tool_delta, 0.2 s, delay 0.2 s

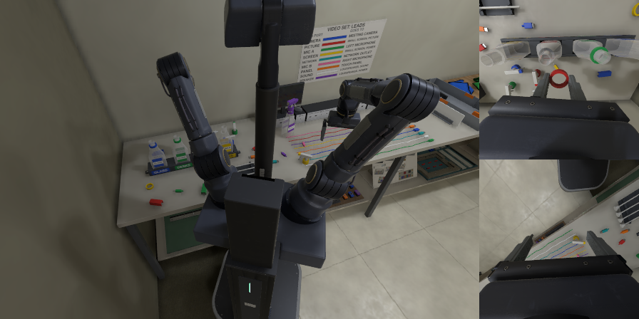R 385 651 799, 0 100 0, -97 0 24, 110. L -264 730 1054, -1 100 1, -99 -1 -17, 37. Base. Camera 970, -2 69 73, 100 3 0

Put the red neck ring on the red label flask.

R500500500500500500500 L528468491500500487491 B500500500
